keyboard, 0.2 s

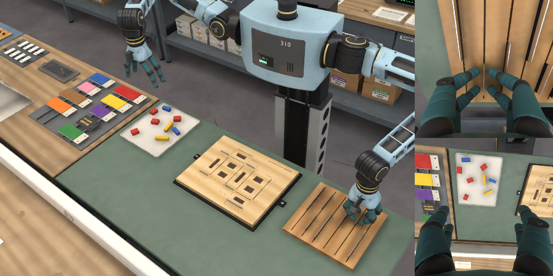R -306 829 1236, 0 100 0, 81 0 -58, 112, tips 19 -66 131, 19 66 131, -19 66 131, -19 -66 131. L 353 1092 781, 0 100 0, -76 0 65, 12, tips 18 14 131, 19 -14 131, -19 -14 131, -19 14 131. Base. Camera 1124, -7 68 73, 99 10 0

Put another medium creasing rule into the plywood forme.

L> x9 thumb 0 -2 0 index 0 3 0 middle 0 2 0 ring 0 -3 0
